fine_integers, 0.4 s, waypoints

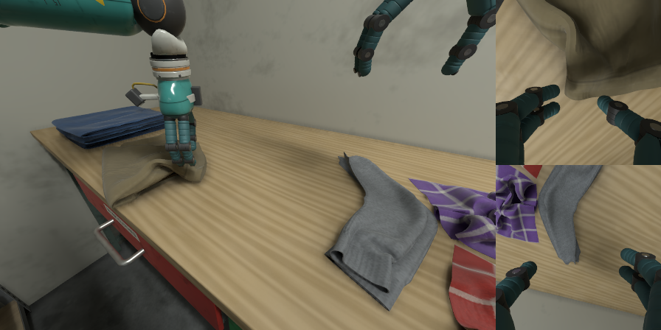R 559 33 1060, 16 7 -98, -43 91 0, 99, tips 0 -59 145, 12 58 147, -12 57 147. L 394 355 893, 7 6 -100, 78 61 9, 44, tips 0 31 145, 12 -30 146, -12 -30 146. Base. Head 35 30. Camera 182 52 1061, 71 50 -50, 57 -82 0
55873,3257,106010,-6470,28998,581,9935,0,-5893,14543,1151,5760,14670,-1151,5744,14666,39418,35521,89294,13586,27883,1333,4399,0,3139,14490,1152,-2973,14629,-1151,-2968,14617,0,0,0,6097,5234

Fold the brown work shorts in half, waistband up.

55876,3254,106003,-6470,28999,579,9940,0,-5928,14528,1151,5796,14665,-1151,5780,14661,39465,35501,84965,13626,27856,1344,4566,0,3230,14503,1152,-3093,14642,-1151,-3086,14630,0,0,0,6093,5236
